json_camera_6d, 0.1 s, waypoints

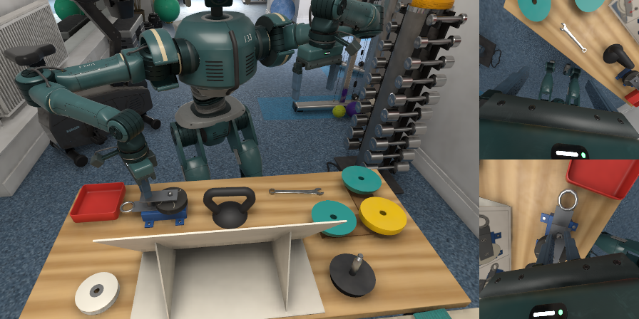R -257 85 779, 0 78 63, -58 -51 63, 21. L 200 -189 775, 0 78 63, -87 31 -38, 110. Base. Camera 655, 0 -77 -63
{"right": {"position": [-0.257, 0.085, 0.779], "rotation": [-0.813, 0.367, -0.452, -0.582, -0.509, 0.634], "gripper": 0.021}, "left": {"position": [0.200, -0.189, 0.775], "rotation": [0.488, 0.552, -0.676, -0.873, 0.306, -0.380], "gripper": 0.110}, "base": [0.000, 0.000, 0.000]}

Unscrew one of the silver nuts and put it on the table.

{"right": {"position": [-0.257, 0.090, 0.784], "rotation": [-0.805, 0.375, -0.459, -0.593, -0.502, 0.630], "gripper": 0.021}, "left": {"position": [0.200, -0.189, 0.775], "rotation": [0.488, 0.552, -0.676, -0.873, 0.306, -0.380], "gripper": 0.110}, "base": [0.000, 0.000, 0.000]}
